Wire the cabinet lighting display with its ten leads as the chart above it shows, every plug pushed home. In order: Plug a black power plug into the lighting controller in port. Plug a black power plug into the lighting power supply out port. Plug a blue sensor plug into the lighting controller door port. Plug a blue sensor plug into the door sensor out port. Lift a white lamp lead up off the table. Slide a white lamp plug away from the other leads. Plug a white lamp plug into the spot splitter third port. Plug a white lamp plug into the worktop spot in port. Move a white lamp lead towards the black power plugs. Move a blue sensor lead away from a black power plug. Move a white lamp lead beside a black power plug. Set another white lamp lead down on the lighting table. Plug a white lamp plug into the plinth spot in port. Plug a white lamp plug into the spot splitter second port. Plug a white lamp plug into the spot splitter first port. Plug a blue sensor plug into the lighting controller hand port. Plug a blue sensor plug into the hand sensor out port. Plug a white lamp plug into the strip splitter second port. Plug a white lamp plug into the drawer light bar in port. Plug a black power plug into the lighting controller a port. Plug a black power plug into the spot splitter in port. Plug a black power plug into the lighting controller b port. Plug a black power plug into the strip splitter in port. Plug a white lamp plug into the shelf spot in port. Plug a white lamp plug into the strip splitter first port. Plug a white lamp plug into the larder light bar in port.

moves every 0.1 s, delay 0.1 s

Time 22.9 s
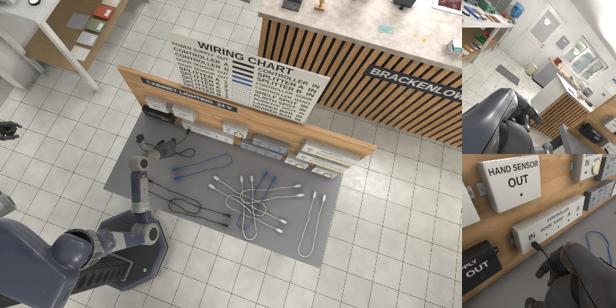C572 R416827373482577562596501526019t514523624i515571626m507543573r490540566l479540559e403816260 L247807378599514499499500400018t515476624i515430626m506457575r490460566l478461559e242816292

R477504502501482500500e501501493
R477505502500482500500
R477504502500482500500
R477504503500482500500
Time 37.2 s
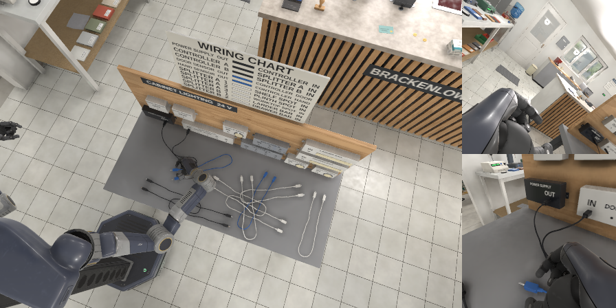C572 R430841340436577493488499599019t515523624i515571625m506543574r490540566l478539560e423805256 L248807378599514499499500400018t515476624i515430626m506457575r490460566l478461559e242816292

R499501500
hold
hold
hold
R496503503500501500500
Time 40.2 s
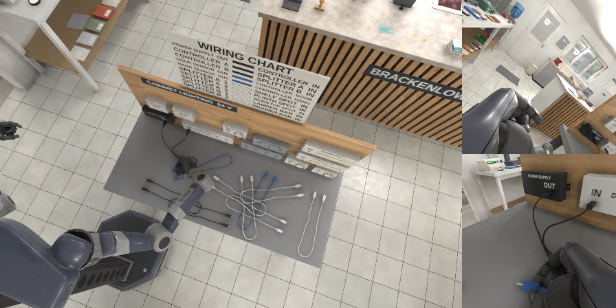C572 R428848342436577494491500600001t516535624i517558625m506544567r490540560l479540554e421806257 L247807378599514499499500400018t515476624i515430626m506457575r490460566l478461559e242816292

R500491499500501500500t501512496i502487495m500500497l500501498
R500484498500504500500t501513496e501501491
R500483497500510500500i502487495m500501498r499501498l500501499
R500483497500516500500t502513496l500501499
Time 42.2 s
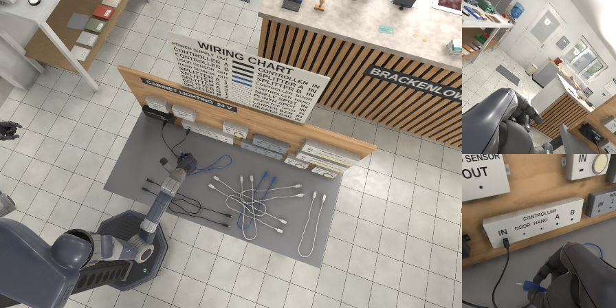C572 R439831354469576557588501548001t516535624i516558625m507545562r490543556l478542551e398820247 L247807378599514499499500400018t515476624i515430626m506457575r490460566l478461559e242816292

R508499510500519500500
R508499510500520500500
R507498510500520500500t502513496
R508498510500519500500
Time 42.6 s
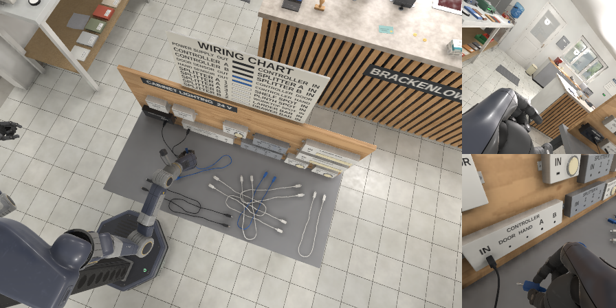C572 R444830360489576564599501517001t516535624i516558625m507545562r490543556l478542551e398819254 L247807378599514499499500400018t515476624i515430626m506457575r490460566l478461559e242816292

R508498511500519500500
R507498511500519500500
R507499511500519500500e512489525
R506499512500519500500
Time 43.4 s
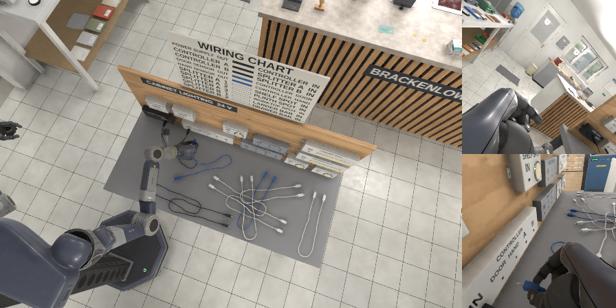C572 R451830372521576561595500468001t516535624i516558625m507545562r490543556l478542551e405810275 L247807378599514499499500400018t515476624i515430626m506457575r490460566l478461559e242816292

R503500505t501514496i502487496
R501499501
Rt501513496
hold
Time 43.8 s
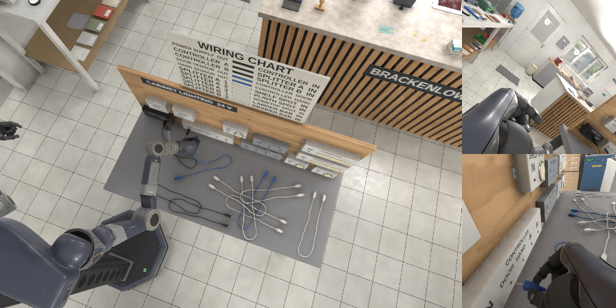C572 R452830375521576561594500467001t516536624i516559626m507545562r490543556l478542551e406809277 L247807378599514499499500400018t515476624i515430626m506457575r490460566l478461559e242816292

R500500499
R500501502501503500500
R500501505501505499500
R500500505501504499500
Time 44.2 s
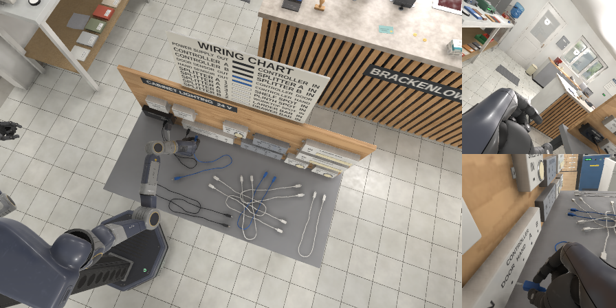C572 R452830376524576561593500464001t516536624i516558626m507545562r490543556l478542551e406808279 L247807378599514499499500400018t515476624i515430626m506457575r490460566l478461559e242816292

R501499503
R501500501
R502499500
R502499501
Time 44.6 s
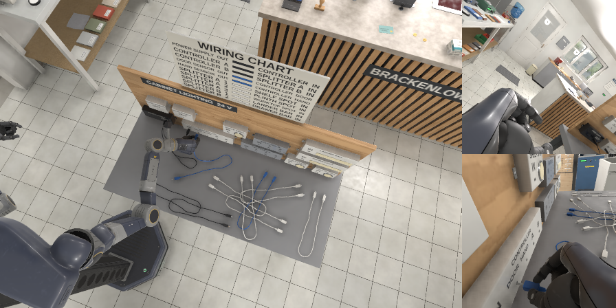C572 R453830378525575561592499462001t516536624i516559626m507545562r490543556l478542551e406808280 L247807378599514499499500400018t515476624i515430626m506457575r490460566l478461559e242816292

R501499501
R501499502
R501499503
R500499504500501500500t503514495i503484494
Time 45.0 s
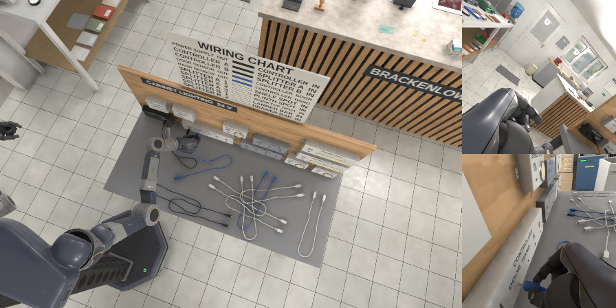C572 R453830379525576560592499462001t515536624i516559626m507545562r490543556l478542551e406807281 L247807378599514499499500400018t515476624i515430626m506457575r490460566l478461559e242816292

R500500504t503517494i503481492
R500500504500501500500t504520492i504478490
Rt504523490i505475488
Rt504526488i505473486
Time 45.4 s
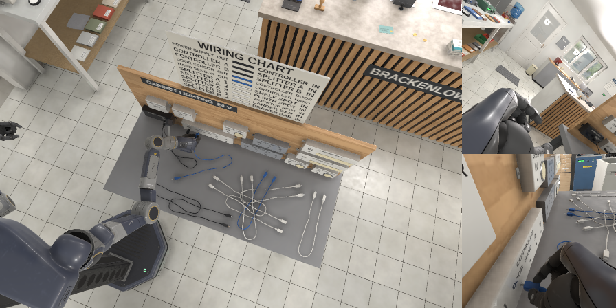C572 R453830380527576559592499460000t515536624i518558625m507545562r490543556l478542551e406806283 L247807378599514499499500400018t515476624i515430626m506457575r490460566l478461559e242816292

Rt504529486i504470484
hold
hold
R500500501500499500500t505528487
R501499503t505532484i506467482
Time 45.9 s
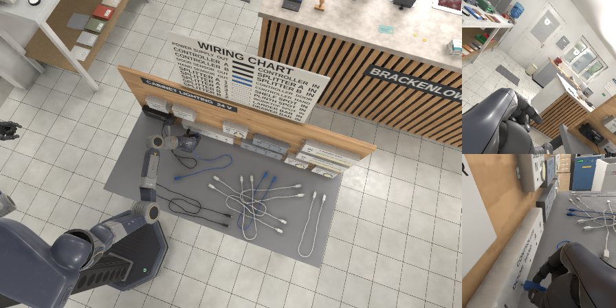C572 R453830380526576559592499460000t515537624i516558625m507545562r490543556l478542551e406806283 L247807378599514499499500400018t515476624i515430626m506457575r490460566l478461559e242816292

R501499504t506532483i507466481
R500499505t506533483
R500500505500501500500
R500500506
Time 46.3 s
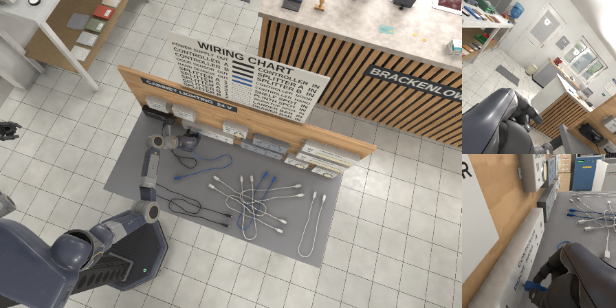C572 R453830380527576559591499459000t514537623i516558625m507545562r490543556l478542551e406805285 L247806378599514499499500400018t515476624i515430626m506457575r490460566l478461559e242816292

R500499506501500500500
R500498507
R500501507501500500500
R500503507
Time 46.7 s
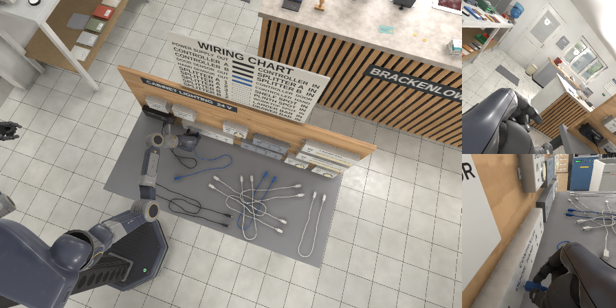C572 R453830381528576558591499458000t513537623i516558625m507545562r490543556l478542551e406804286 L247806378599514499499500400018t515476624i515430626m506457575r490460566l478461559e242816292

R500500508
R499498507500500500500
R499500506
R499502507t509532484
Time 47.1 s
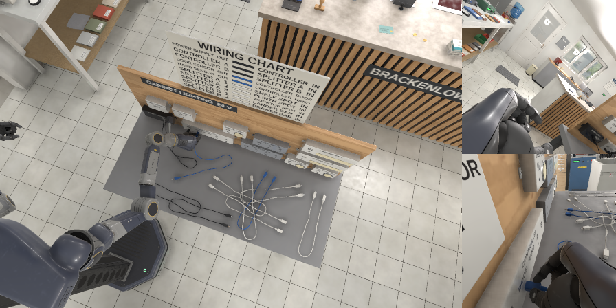C572 R454830382528577558590499457000t513538623i516558625m507545562r490543556l478542551e406803287 L247806378599514499499500400018t515476624i515430626m506457575r490460566l478461559e242816292

R499501507
R500500508501499500500
hold
Rt506532483
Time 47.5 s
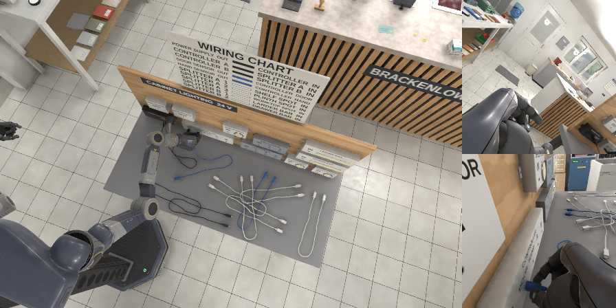C572 R454830382529576558590499456000t513538623i516558625m507545562r490543556l478542551e406803288 L247806377599514499499500400018t515476624i515430626m506457575r490460566l478461559e242816292

hold
hold
R501500504
R503499501t505524489i505473487
R503499499t502509497i502490497
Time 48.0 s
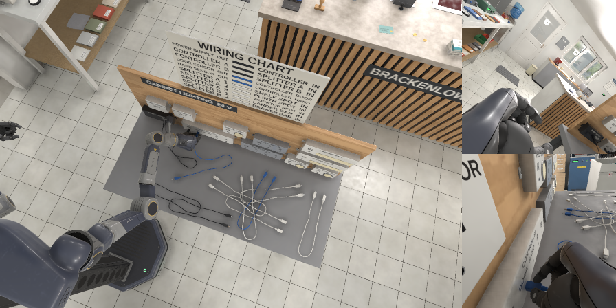C572 R454830382528576558590499457000t513538623i516558625m507545562r490543556l478542551e406803287 L247806378599514499499500400018t515476624i515430626m506457575r490460566l478461559e242816292

R502499497t500499500i500501500
Rt500499500i500503500
R501498497t500501500i500501500
R498492488t500500499i500501500
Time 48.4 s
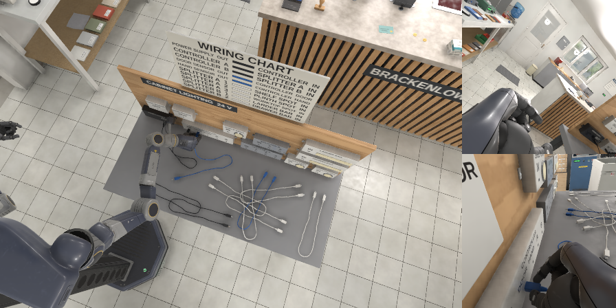C572 R454830382528576559591500457003t512535623i516561625m507545562r490543556l478542551e406804286 L247807378599514499499500400018t515476624i515430626m506457575r490460566l478461559e242816292

R495486478500499500500t501495500i499506500m500500502r500499501l500499501e503510483
R494487475500493500500t502488500i499509500m500497504r500499502l500500503
R494491478500487500500t502489501m500500505r500498506l500499503
R495495481500483500500m500498505r500499504l501497504
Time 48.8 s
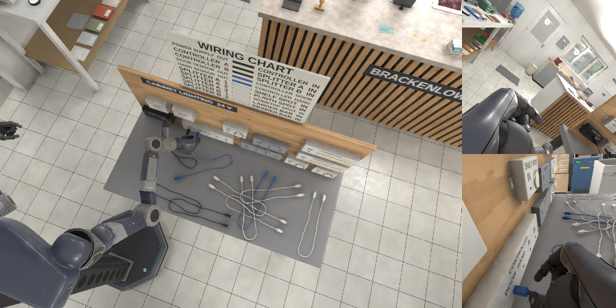C572 R452825373524576560593499464013t514527624i515567625m507543565r490542557l478541553e406810275 L247807378599514499499500400018t515476624i515430626m506457575r490460566l478461559e242816292

R496497483500482500500i500502500m500500506r500499507l501498505
R497499484500481500500m500500502r500499505l500500503
R497500484500481500500m500500502l500501503
R496500484500481500500m500500502r500500502l500500502
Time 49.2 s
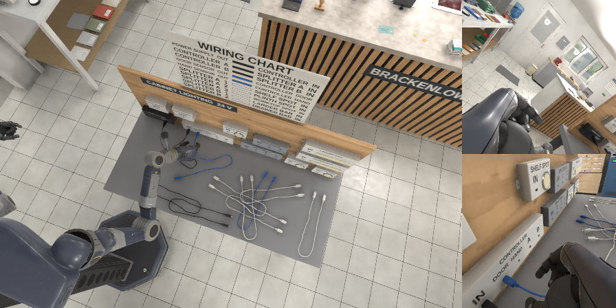C572 R449824366506576564600499491018t514523624i515570626m507543570r490540565l478540558e403816262 L247807378599514499499500400018t515476624i515430626m506457575r490460566l478461559e242816292

R496501484500481500500m500500502r500500501
R496502484500480500500m500500502e497505478
R496503485500480500500m500500502e499503480
R496503485500481500500
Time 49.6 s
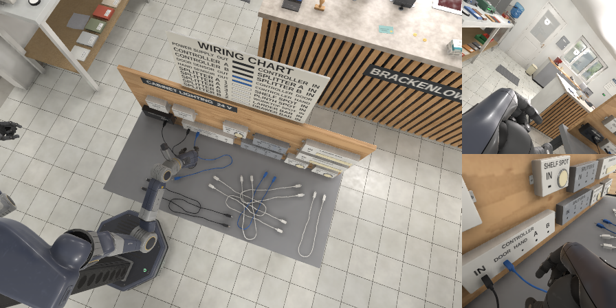C572 R447825360487576563598499520018t514523624i515571626m507543572r490540566l478539559e401819253 L247807378599514499499500400018t515476624i515430626m506457575r490460566l478461559e242816292

R496503485500481500500m500501502
R496503485500481500500
R496503485500481500500
R496503486500480500500
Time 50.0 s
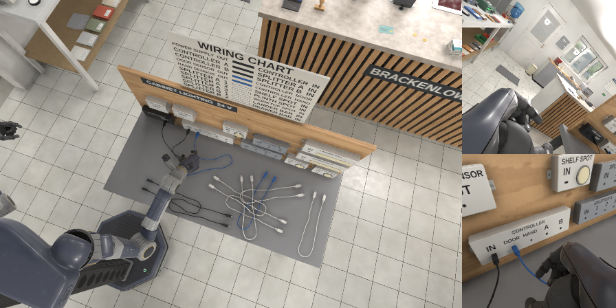C572 R444826353470576557588499547019t514523624i515571626m507543574r490540566l478539559e401819247 L247807378599514499499500400018t515476624i515430626m506457575r490460566l478461559e242816292

R496503486500480500500
R495504486500481501500
R495504486500481500500
R496504486500481500500
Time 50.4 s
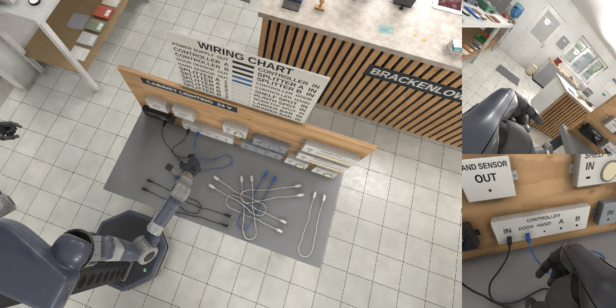C572 R441828347455576546571499571019t514523624i515571626m507543574r490540566l478539559e405817245 L248807378599514499499500400018t515476624i515430626m506457575r490460566l478461559e242816292

R495504486500481500500e516492496
R495504486500481500500
R495505486500480500500
R495505487500480500500
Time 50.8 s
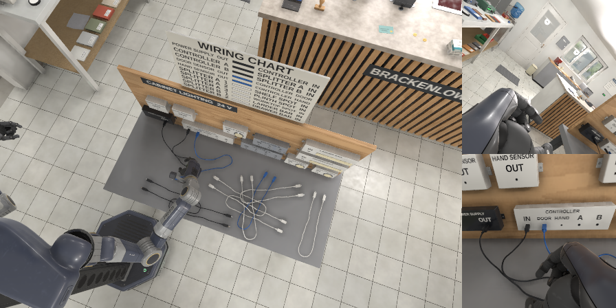C572 R439830341443576531547499588019t514523624i515571626m507543574r490540566l478539559e411814243 L248807378599514499499500400018t515476624i515430626m506457575r490460566l478461559e242816292

R495504488500481500500
R494505487500481500500
R494506487500481500500
R494507488499481500500
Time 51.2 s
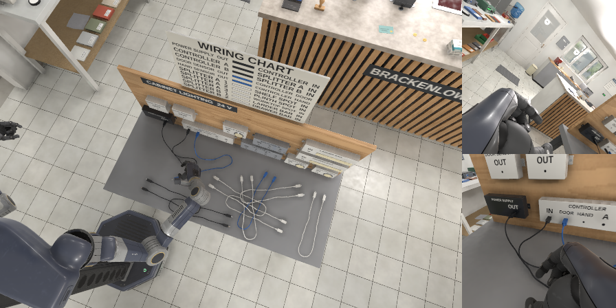C572 R436833335437576513519499598019t514523624i515571626m507543574r490540566l478539559e417810245 L248807378599514499499500400018t515476624i515430626m506457575r490460566l478461559e242816292

R495507489499481500500
R495509491500481500500
R496512492500482500500
R497515495500484500500
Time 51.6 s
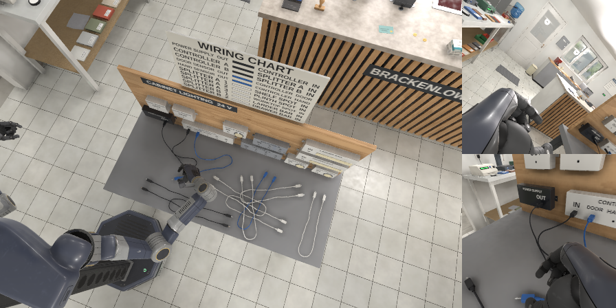C572 R434837330436576494490499600019t514523624i515571626m507543574r490540566l478539559e423806250 L248807378599514499499500400018t515476624i515430626m506457575r490460566l478461559e242816292

R499515498500488500500
R499509499500494500500
hold
hold
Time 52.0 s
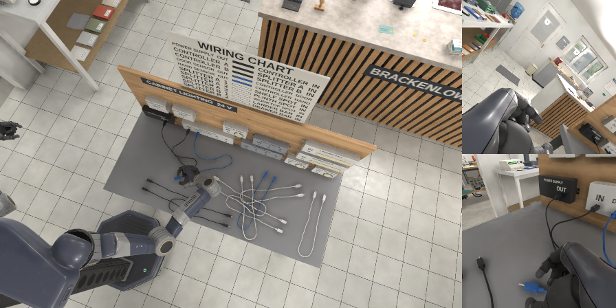C572 R433842329437576485476499597019t514523624i515571626m507543574r490540566l478539559e425804254 L248807378599514499499500400018t515476624i515430626m506457575r490460566l478461559e242816292

hold
R496503504500498499500
R493507508500496499500t501502501i500498500
R494510506500497500500t501505500i501493499m500500499
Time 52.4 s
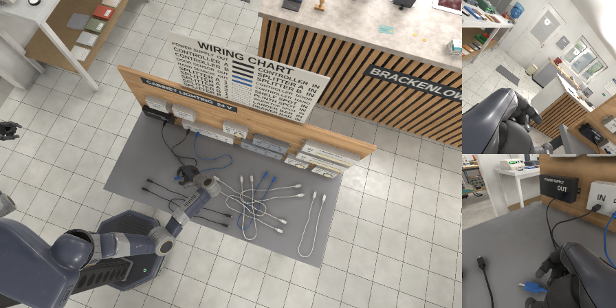C572 R432843330438577484474500597019t514523624i515571626m507543574r490540566l478539559e425803256 L248806378599514499499500400018t515476624i515430626m506457575r490460566l478461559e242816292

R497511501t501502500i500496500m499500500
R499510498500499500500t500505499i500495499
R500507498t501511497i501490497m500500498r500500498l501500498
R500504499t500502500i500497500m501500500r499500500l501500500
